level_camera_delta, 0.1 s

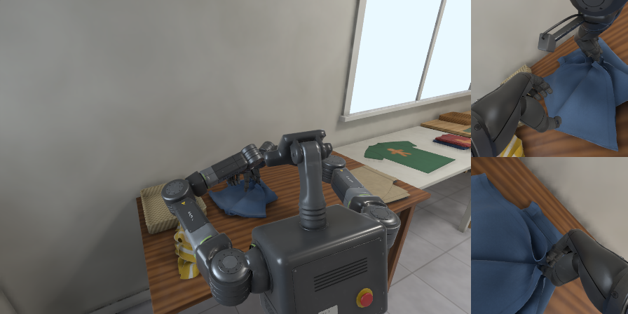R 73 659 1107, 7 99 -12, -52 14 84, 0, tips 15 29 123, 21 44 123, 4 45 124, -12 47 122, -28 88 110. L -1 564 927, -2 100 3, 51 4 -86, 52, tips 15 -13 124, 21 -80 126, 4 -81 126, -13 -80 122, -27 -83 109. Base. Camera 701, -2 41 91, 100 5 0

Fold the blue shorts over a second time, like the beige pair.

R500500500500500500499t505537483i497481489m501490494r500501500l500500500 L526506481498495500501t500500500i499499500m500500500r500500500l500500500 B500500500
